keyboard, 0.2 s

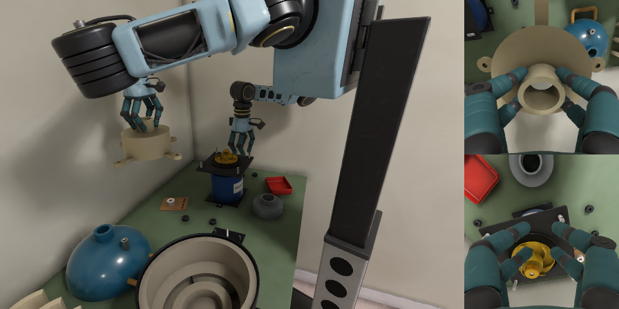R 35 348 826, 0 100 1, -57 1 -82, 25, tips 18 -21 130, 19 20 129, -19 19 130, -19 -20 130. L -262 198 679, 0 100 0, -46 0 -89, 30, tips 18 23 130, 19 -23 130, -19 -24 130, -19 24 130. Base. Camera 594, 0 40 91, 100 1 0

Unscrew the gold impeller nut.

R> a37 r6 w31 q7 z11 thumb 0 -2 1 index 0 3 1 middle 0 4 1 ring 0 -4 1 L> x15 index 0 0 1
